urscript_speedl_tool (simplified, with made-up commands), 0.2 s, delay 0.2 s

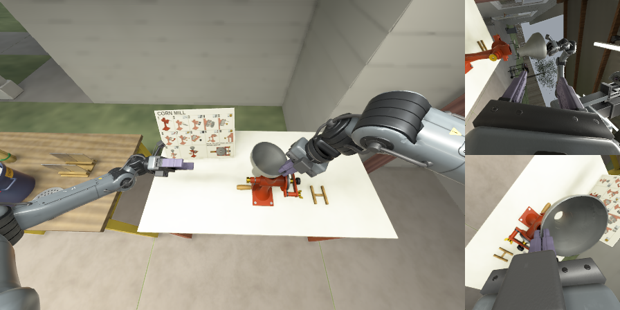R 169 449 223, -34 94 7, -74 -31 60, 6. L -171 495 267, 96 -23 -13, -26 -91 -32, 61. Base. Camera 831, 0 85 53, 100 0 0

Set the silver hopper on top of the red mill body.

right: speedl(in_tool([-0.056, -0.054, -0.007, 0.35, -0.24, -0.12]), a=5)
right: rq_move(255)
left: speedl(in_tool([0.000, 0.000, 0.000, 0.00, 0.00, 0.00]), a=5)
left: rq_move(88)
set_base([0.000, 0.000, 0.00])
